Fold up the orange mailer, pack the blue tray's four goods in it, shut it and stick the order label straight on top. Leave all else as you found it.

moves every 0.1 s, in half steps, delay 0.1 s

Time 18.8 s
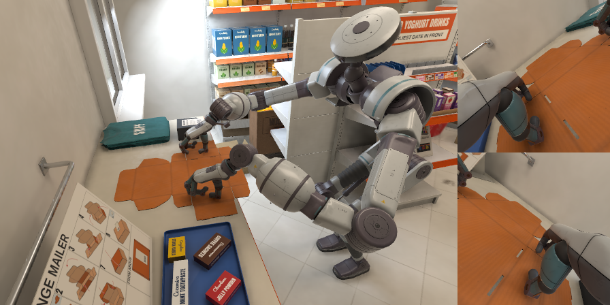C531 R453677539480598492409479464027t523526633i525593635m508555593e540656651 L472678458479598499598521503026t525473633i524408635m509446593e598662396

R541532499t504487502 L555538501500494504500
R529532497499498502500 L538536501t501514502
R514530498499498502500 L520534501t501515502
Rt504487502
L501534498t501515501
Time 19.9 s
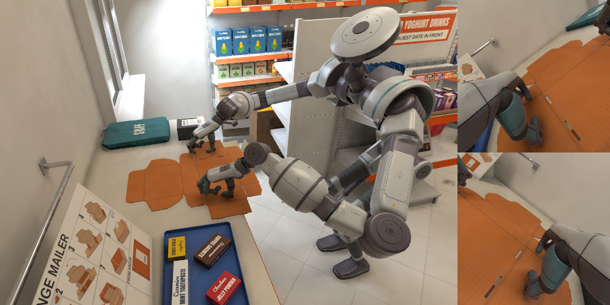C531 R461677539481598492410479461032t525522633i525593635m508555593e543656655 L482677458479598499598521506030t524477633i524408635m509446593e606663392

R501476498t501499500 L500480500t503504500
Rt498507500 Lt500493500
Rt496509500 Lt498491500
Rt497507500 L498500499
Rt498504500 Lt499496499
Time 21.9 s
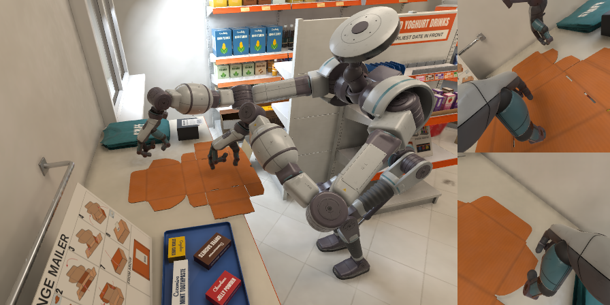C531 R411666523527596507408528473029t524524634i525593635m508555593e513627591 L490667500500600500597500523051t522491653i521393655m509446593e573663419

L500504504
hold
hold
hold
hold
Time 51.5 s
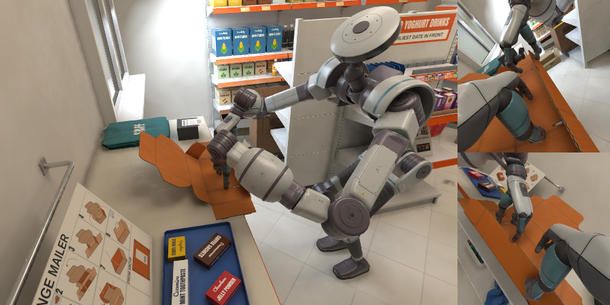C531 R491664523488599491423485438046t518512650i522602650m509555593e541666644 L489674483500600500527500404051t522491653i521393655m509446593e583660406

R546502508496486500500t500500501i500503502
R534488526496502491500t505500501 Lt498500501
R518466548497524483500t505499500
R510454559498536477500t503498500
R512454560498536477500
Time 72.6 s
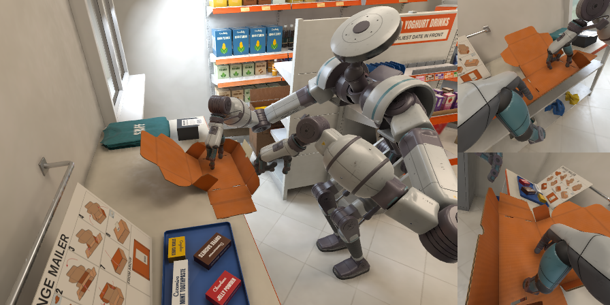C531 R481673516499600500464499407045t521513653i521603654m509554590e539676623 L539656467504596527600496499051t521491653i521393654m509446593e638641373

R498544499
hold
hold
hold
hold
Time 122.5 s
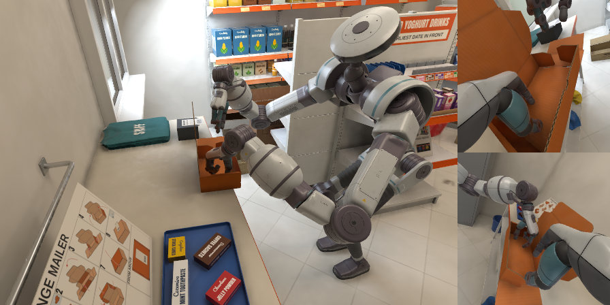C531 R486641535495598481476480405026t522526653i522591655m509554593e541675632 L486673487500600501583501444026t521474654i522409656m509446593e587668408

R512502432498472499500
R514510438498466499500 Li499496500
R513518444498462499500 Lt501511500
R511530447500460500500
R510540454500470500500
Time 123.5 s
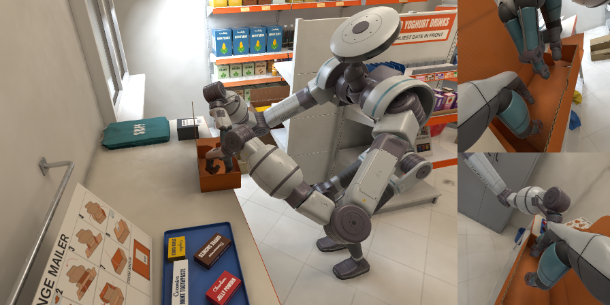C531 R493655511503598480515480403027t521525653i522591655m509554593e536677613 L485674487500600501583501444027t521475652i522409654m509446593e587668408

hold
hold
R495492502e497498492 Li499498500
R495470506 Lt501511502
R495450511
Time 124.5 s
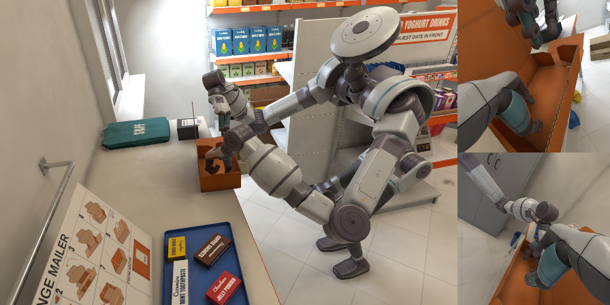C531 R491639519500596472515472405027t521525653i522591655m509554593e534674615 L485673487501600501583500444026t521474654i522409655m509446593e587668408

R464470596468496506500
R461488606466496505500 Lt501511501
R460510608468496506500e547542540
R460534601472496506500 Li499500501
R462556591475496505500 Lt500512500
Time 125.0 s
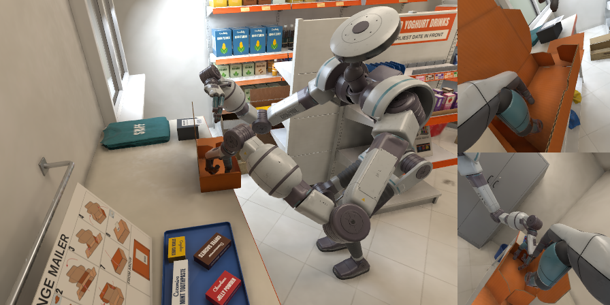C531 R483633544496584446521448417027t521525653i522591655m509554593e542680627 L485673487501600501583500444026t521474654i522409655m509446593e587668408

R462566586477496506500
R470558568482498504500
R483534534
Lt501510501
Li500498500
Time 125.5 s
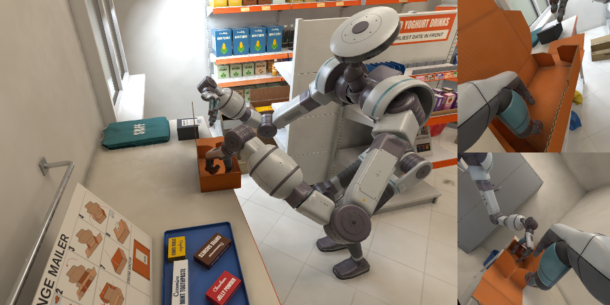C531 R476644560494574433524436427027t521525653i522591655m509554593e553689632 L485673487499600502583501444027t521476653i522410655m509446593e587668408

hold
Lt500509501
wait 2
Li499499500
R493504496 Lt500509502
R494506495
R494506495
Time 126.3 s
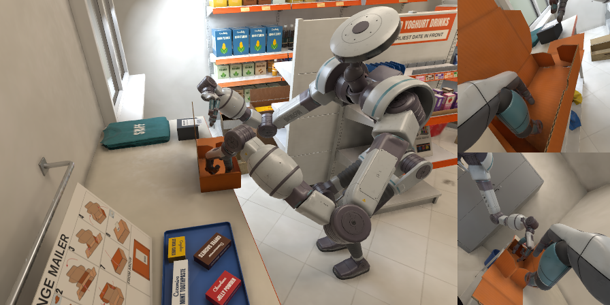C531 R476644559494575434524437426027t521525653i522591655m509554593e553688632 L485673487500600501583501444027t521475653i522409655m509446593e587668408

hold
hold
R499506502500502500500 Lt501509501
R511522519497520492500
R520540540495542484500
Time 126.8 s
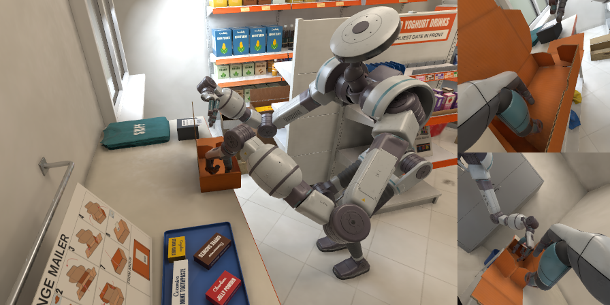C531 R476644559493575434524437426027t521525653i522591655m509554593e553689631 L485673487500600501583500444026t521474654i522409655m509446593e587668408

R529550553495554479500 Lt500509501
R532550552494554481500e621566535 L503530499i500500499
R528550546494550481500e618560520
R523554539493544483500
R512558524497528489500 L502530496t501509500
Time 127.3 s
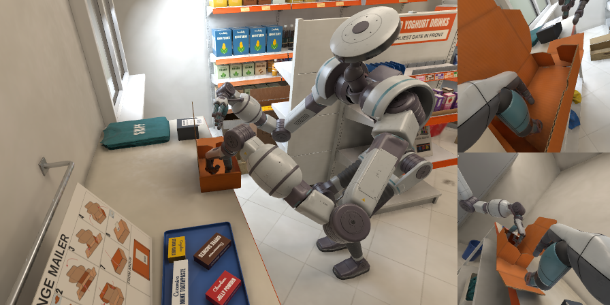C531 R483655571478574437483433428027t521525653i522591655m509554593e579703640 L486673487501600501583500444026t521474653i522409654m509446593e587668408

R504560509 Li500500501
R496540498
R496518498 L502532496
hold
hold
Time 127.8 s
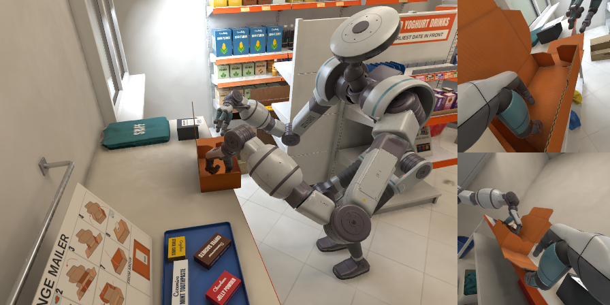C531 R484665574473574438471433432027t521525653i522591655m509554593e591709640 L486674487500600501583501444026t521475652i522410654m509446593e587668408

Lt501507502
hold
R496506498
R496522495
R496542495500502500500
R498554495
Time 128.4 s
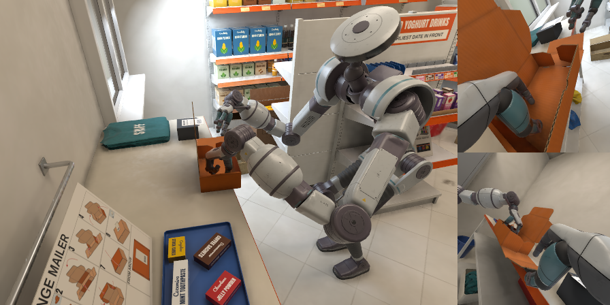C531 R485667574474574439471433431027t521525653i522591655m509554593e592709640 L486673487500600501583501444026t521474653i522410655m509446593e587668408

R499550493
R499536484 Li499500501
R499518472 Lt502508501
R503506459e498510479
R504494453501500498500 Lt502507501
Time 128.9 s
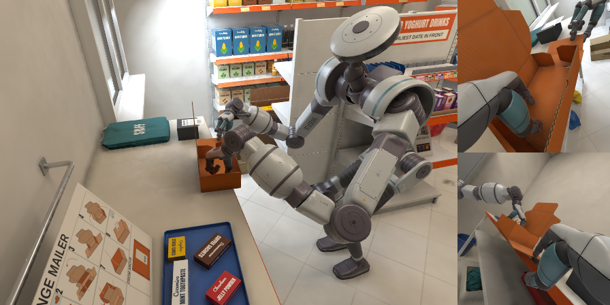C531 R485676571473574439471433432027t521525653i522591655m509554593e597713637 L486673487500600501583501444026t521474653i522410655m509446593e587668408

R500464462510500494500 Li499499500
R493432474523500490500
R489416474534500486500e390428547
R487418464538500483500e373414536 Li499499499
R486424452538500483500e370412516
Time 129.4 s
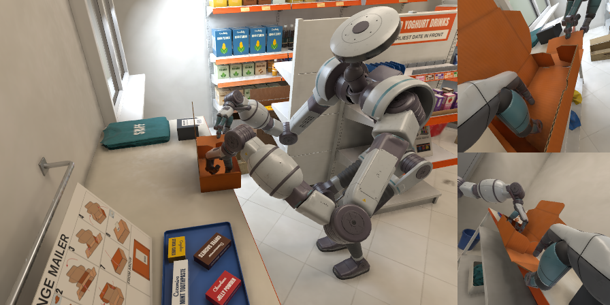C531 R485665563478584450467445423027t521525653i522591655m509554593e583705641 L486673487500600501583501444026t521474653i522410655m509446593e587668408

R485430445535500484500
R489438438527498487500
R492444433522494491500
R500454426517486493500
R506460422513480496500
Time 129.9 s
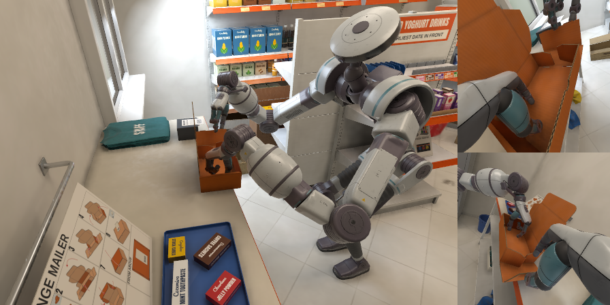C531 R484648550489596475463473411029t521523653i522591655m509554593e553684639 L486674487500600501583500444026t521474653i522410654m509446593e587668408

R511472418506478496500e443472435
R513482419501478498500e458484433 Li499500501
R513492421498476499500e468492439
R512498428500474500500e475492444
R513506435500468500500 Lt502507501
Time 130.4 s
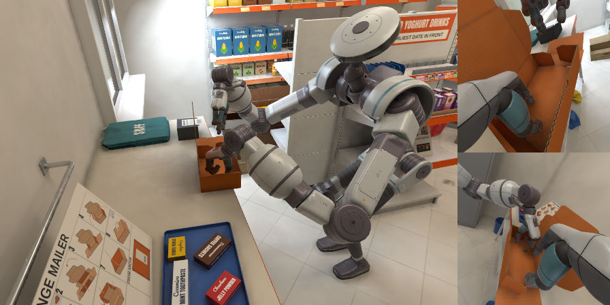C531 R487641530496598480480479404027t521525653i522591655m509554593e539676624 L486673487500600501583501444026t521474653i522410655m509446593e587668408

R512514441500464500500 Lt503507501
R511524447498462499500
R511534452498464499500
R509546457501476498500
R503552463
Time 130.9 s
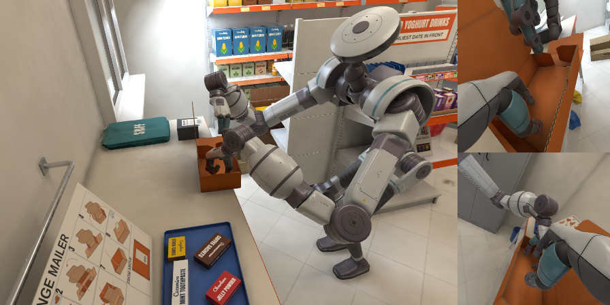C531 R492644516502598479510479403027t521525653i522591655m509554593e535675612 L486673487500600501583501444026t521474653i522410655m509446593e587668408

R499556475
R498556486 Li500499500
R496538494
hold
R496502498 Li499499500
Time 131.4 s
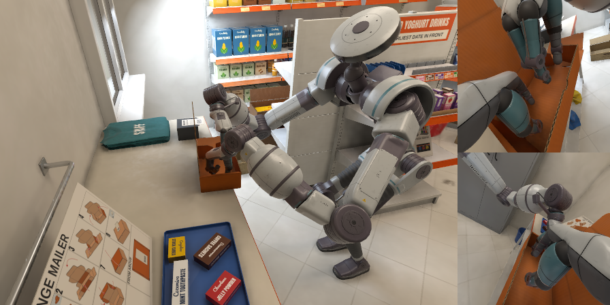C531 R493656510503598480514480403027t521525653i522591655m509554593e538681610 L486673487500600501583501444026t521474653i522410655m509446593e587668408

R496498498
R496480503
R494458508
R493444514497500501500 Li499499500
R492444520495500502500
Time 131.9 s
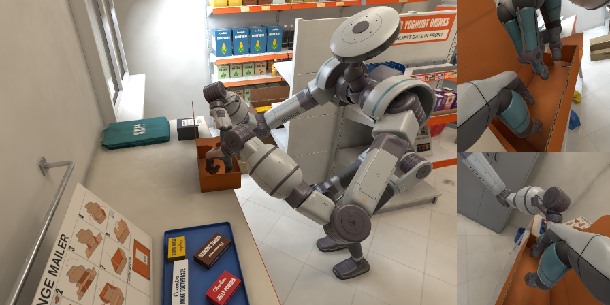C531 R493652511503598480514480403027t521525653i522591655m509554593e536678610 L486673487500600501582501443026t521474653i522410655m509446593e587668408

R487440538487500503500
R481438560479500505500e503496524
R473446578474498507500
R470462590470498507500
R463480602468496506500
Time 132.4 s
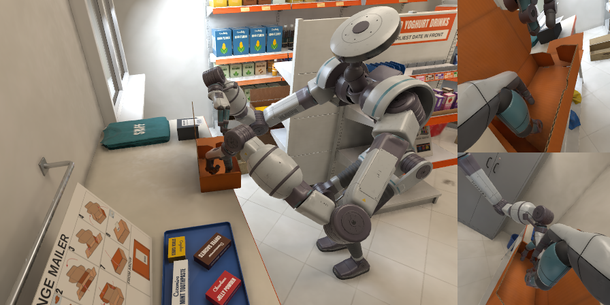C531 R490636523499594467516467407027t521525653i522591655m509554593e536676615 L486674487500600501582501443026t521474653i522410655m509446593e587668408

R459496610466496505500 Lt502507501
R460522605469496504500e547542535
R460546596472496506500e550546526
R461564588477496506500e550544521
R465566581481496506500
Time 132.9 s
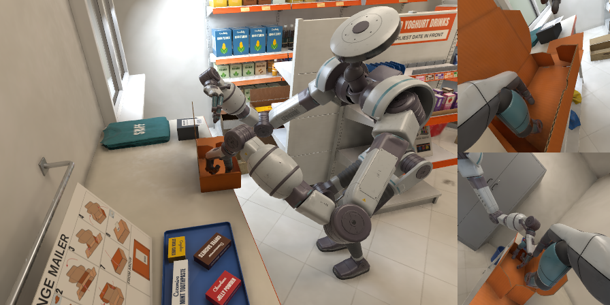C531 R481635548495581442521444420027t521525653i522591655m509554593e547685625 L486674487500600501583501444026t521474653i522410655m509446593e587668408

R476546551489498503500
R488522519
hold
Lt502506501
R496504498500500500500
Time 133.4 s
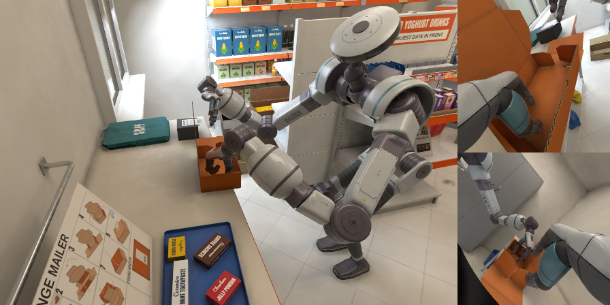C531 R477643559493575434524437426027t521525653i522591655m509554593e553690628 L486674487500600501583501444026t521474653i522410655m509446593e587668408

R496504498
R497508501499504497500
R507524517498520490500
R519542537495540484500
R528552550494552481500
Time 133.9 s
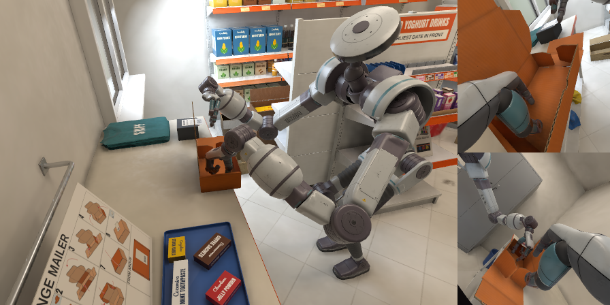C531 R477645560492575434519436425027t521525653i522591655m509554593e556692629 L486674487500600501582501443026t522474653i522410655m509446593e587668408

R529554553493554478500 L501532498
R525554547494552481500e615562521
R522556540495546484500e605554506 Lt502505501
R512558524497528489500
R503558508
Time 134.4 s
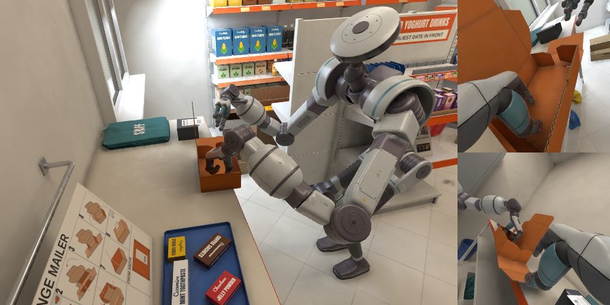C531 R484658573475574438475433430027t521525653i522591655m509554593e584708637 L486674487500600501583501444026t521474653i522410655m509446593e587668408

R496542498
hold
hold
hold
R496518498
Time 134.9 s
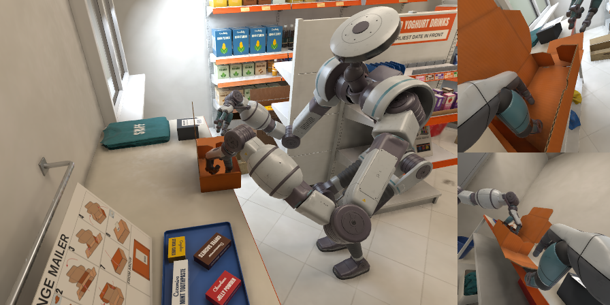C531 R485665574473574438471433432027t521525653i522591655m509554593e591711636 L486674487500600501583501444026t521474653i522410655m509446593e587668408

R496532498
R497542496
R496540495
R496538495
R497536496
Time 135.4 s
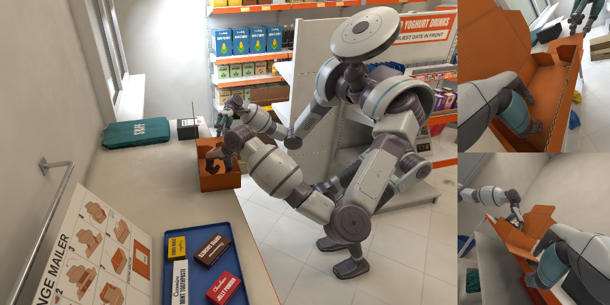C531 R485672574474574438471433432027t521525653i522591655m509554593e594713635 L486674487500600501583501444026t521474653i522410655m509446593e587668408

R500528487503500499500e512510486 Lt502505502
R500518473
R501506458 Li499500501
R502494452
R500464462512500495500
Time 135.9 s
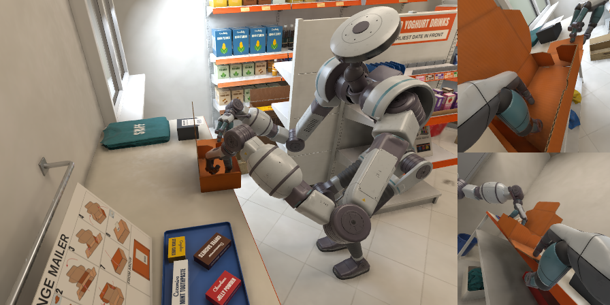C531 R485677569474575439470433431027t521525653i522591655m509554593e596715631 L486673487500600501583500444025t522473654i522410655m509446593e587668408

R495434475523500490500
R490416475534500486500e393434546
R487418464538500483500e377420534 Lt502506500
R484424452537500485500e372414517 Li499499499
R485430445534500486500e377414500
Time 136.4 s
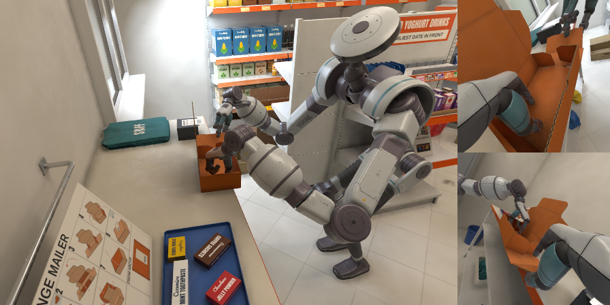C531 R485662561481588456466452419027t521525653i522591655m509554593e577703638 L486673487500600501583501444025t521474654i522410655m509446593e587668408

R489438438527498487500
R492442433522494491500
R500454426517486493500
R506462422513482496500
R512474419506478496500
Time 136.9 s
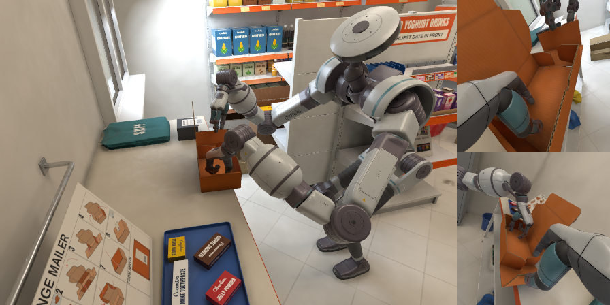C531 R484647546491597478466476409029t521523653i522591655m509554593e549684633 L486674487500600501583500444026t522474653i522410654m509446593e587668408

R512482419503478499500e459482436
R512492423500476500500
R512498428498474499500
R513506435498468499500
R513514439498464499500
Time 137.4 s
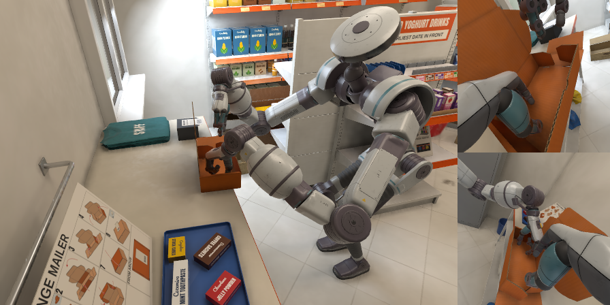C531 R489642527496598480485480403027t521525653i522591655m509554593e538678618 L486674487500600501583500444026t522474653i522410654m509446593e587668408

R512524446500460500500
R511534452501464498500e490494477 Li500500501
R508544459501476498500e496494503
R504552466e506506510
R500558478 Li499499501
